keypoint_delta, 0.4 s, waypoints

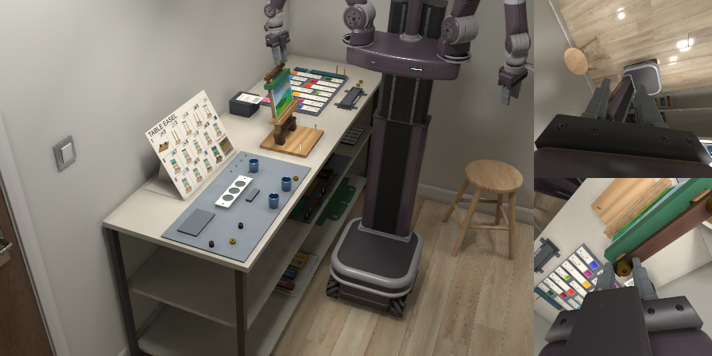R 62 966 2356, 16 98 -8, -78 8 -62, 31. L 856 888 1832, 18 96 20, -77 27 -58, 40. Base. Camera 2112, 0 56 83, 100 0 0

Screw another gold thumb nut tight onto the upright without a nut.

R500500500489501491511499507 L500500500500500500500500500 B500500500
